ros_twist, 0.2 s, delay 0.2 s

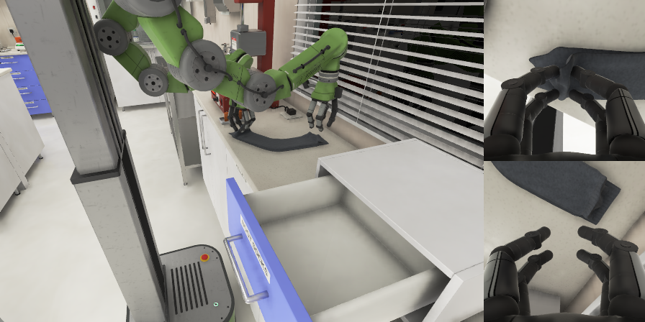R 589 -54 1006, 0 0 -100, 90 43 0, 35, tips 19 -25 146, 18 26 147, -18 25 147, -18 -25 147. L 368 163 936, 0 0 -100, 56 -83 0, 12, tips 18 15 146, 18 -14 146, -18 -14 146, -18 14 146. Base. Camera 76 -756 1367, 26 81 -52, 95 -31 -2

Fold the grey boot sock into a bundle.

right_twist: {linear: {x: 0.000, y: 0.000, z: 0.000}, angular: {x: 0.00, y: 0.00, z: 0.00}}
right_gripper: {position: 0.035}
right_thumb: {thumb_x: 0.000, thumb_y: 0.000, thumb_z: 0.000}
right_index: {index_x: 0.000, index_y: 0.000, index_z: 0.000}
right_middle: {middle_x: 0.000, middle_y: 0.000, middle_z: 0.000}
right_ring: {ring_x: 0.000, ring_y: 0.000, ring_z: 0.000}
left_twist: {linear: {x: -0.002, y: 0.000, z: 0.020}, angular: {x: 0.00, y: 0.00, z: 0.00}}
left_gripper: {position: 0.013}
left_thumb: {thumb_x: 0.000, thumb_y: 0.000, thumb_z: 0.000}
left_index: {index_x: 0.000, index_y: 0.000, index_z: 0.000}
left_middle: {middle_x: 0.000, middle_y: 0.000, middle_z: 0.000}
left_ring: {ring_x: 0.000, ring_y: 0.000, ring_z: 0.000}
cmd_vel: {linear: {x: 0.000, y: 0.000}, angular: {z: 0.00}}
